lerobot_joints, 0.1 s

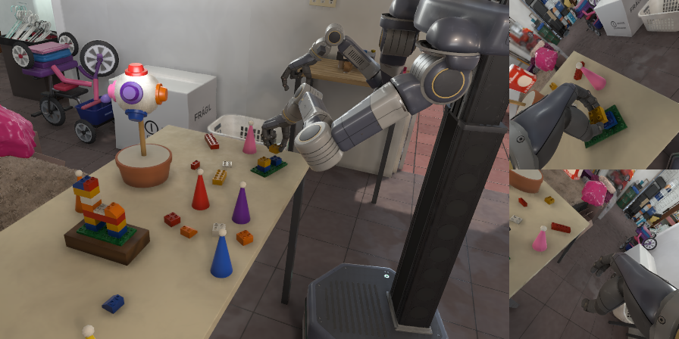R joints 100 43 -68 123 46 -91 8, 376 -391 952, 0 0 -100, 98 -18 0, 57, tips 15 11 124, 24 82 125, 7 82 125, -10 40 66, -22 39 59. L joints 2 53 -86 86 24 -68 54, 430 -136 823, 0 0 -100, -83 56 1, 26, tips 15 -25 124, 24 -66 125, 6 -67 125, -10 -42 57, -22 -41 51. Torso joints 574. Base. Camera 407 1106 1422, 6 -87 -49, -99 -10 5
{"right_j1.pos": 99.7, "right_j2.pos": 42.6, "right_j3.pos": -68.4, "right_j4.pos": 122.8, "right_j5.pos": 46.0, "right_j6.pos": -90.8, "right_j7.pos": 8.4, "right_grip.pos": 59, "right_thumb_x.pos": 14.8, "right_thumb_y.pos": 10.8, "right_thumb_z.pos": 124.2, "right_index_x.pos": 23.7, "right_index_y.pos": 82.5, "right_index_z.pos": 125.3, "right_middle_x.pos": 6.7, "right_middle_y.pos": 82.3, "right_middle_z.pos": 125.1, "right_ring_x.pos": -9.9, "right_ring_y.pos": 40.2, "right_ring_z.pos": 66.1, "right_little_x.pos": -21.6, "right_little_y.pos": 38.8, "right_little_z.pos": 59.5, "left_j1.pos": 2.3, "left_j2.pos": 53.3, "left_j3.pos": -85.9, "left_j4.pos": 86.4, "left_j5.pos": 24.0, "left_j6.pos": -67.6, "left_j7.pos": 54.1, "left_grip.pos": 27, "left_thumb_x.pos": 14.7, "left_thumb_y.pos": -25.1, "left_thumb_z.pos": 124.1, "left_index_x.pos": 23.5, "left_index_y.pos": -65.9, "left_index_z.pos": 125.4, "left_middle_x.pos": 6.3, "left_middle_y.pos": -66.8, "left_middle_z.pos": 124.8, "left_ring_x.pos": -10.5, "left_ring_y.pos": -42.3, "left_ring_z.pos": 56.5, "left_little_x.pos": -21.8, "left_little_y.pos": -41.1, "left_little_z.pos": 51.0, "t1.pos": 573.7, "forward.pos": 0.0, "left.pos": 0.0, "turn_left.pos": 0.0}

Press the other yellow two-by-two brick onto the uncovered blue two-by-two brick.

{"right_j1.pos": 99.6, "right_j2.pos": 42.7, "right_j3.pos": -68.4, "right_j4.pos": 122.8, "right_j5.pos": 46.0, "right_j6.pos": -90.8, "right_j7.pos": 8.4, "right_grip.pos": 58, "right_thumb_x.pos": 14.9, "right_thumb_y.pos": 10.9, "right_thumb_z.pos": 124.2, "right_index_x.pos": 23.7, "right_index_y.pos": 82.0, "right_index_z.pos": 125.0, "right_middle_x.pos": 6.6, "right_middle_y.pos": 82.5, "right_middle_z.pos": 125.1, "right_ring_x.pos": -9.9, "right_ring_y.pos": 40.5, "right_ring_z.pos": 65.7, "right_little_x.pos": -21.4, "right_little_y.pos": 38.9, "right_little_z.pos": 59.0, "left_j1.pos": 2.4, "left_j2.pos": 52.1, "left_j3.pos": -86.5, "left_j4.pos": 85.4, "left_j5.pos": 22.9, "left_j6.pos": -65.9, "left_j7.pos": 54.2, "left_grip.pos": 12, "left_thumb_x.pos": 17.0, "left_thumb_y.pos": -46.4, "left_thumb_z.pos": 117.8, "left_index_x.pos": 21.8, "left_index_y.pos": -54.0, "left_index_z.pos": 121.9, "left_middle_x.pos": 5.5, "left_middle_y.pos": -58.1, "left_middle_z.pos": 121.5, "left_ring_x.pos": -10.2, "left_ring_y.pos": -42.1, "left_ring_z.pos": 56.6, "left_little_x.pos": -21.1, "left_little_y.pos": -40.3, "left_little_z.pos": 51.4, "t1.pos": 573.6, "forward.pos": 0.0, "left.pos": 0.0, "turn_left.pos": 0.0}
